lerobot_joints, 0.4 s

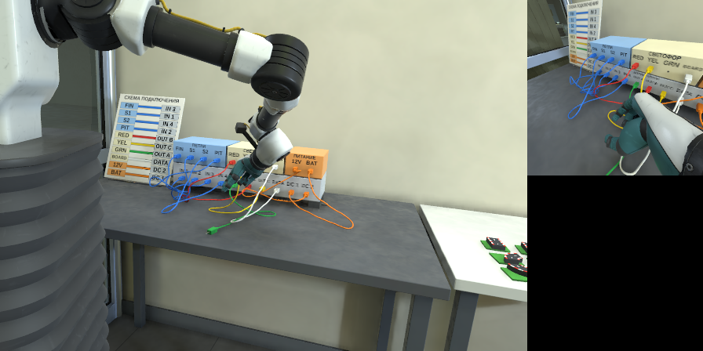R joints -27 79 96 131 -29 -20, 372 -414 109, 2 62 -78, 100 -3 0, 16, tips 14 25 124, 15 69 125, 6 43 74, -10 40 66, -22 39 60. Torso joints 417. Base. Camera -698 -428 395, 97 -9 -23, -8 -100 6
{"j1.pos": -26.5, "j2.pos": 78.7, "j3.pos": 96.4, "j4.pos": 130.9, "j5.pos": -29.1, "j6.pos": -19.7, "grip.pos": 16, "thumb_x.pos": 14.5, "thumb_y.pos": 25.4, "thumb_z.pos": 124.3, "index_x.pos": 15.5, "index_y.pos": 68.8, "index_z.pos": 125.3, "middle_x.pos": 6.4, "middle_y.pos": 43.3, "middle_z.pos": 73.8, "ring_x.pos": -9.8, "ring_y.pos": 40.2, "ring_z.pos": 65.7, "little_x.pos": -21.5, "little_y.pos": 39.2, "little_z.pos": 59.8, "t1.pos": 416.5, "forward.pos": 0.0, "left.pos": 0.0, "turn_left.pos": 0.0}

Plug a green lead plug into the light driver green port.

{"j1.pos": -26.5, "j2.pos": 78.6, "j3.pos": 96.4, "j4.pos": 130.7, "j5.pos": -29.1, "j6.pos": -19.6, "grip.pos": 16, "thumb_x.pos": 14.6, "thumb_y.pos": 25.4, "thumb_z.pos": 124.3, "index_x.pos": 15.4, "index_y.pos": 68.4, "index_z.pos": 125.2, "middle_x.pos": 6.6, "middle_y.pos": 44.0, "middle_z.pos": 73.5, "ring_x.pos": -9.8, "ring_y.pos": 40.2, "ring_z.pos": 65.8, "little_x.pos": -20.9, "little_y.pos": 39.1, "little_z.pos": 59.2, "t1.pos": 416.6, "forward.pos": 0.1, "left.pos": 0.0, "turn_left.pos": -7.9}
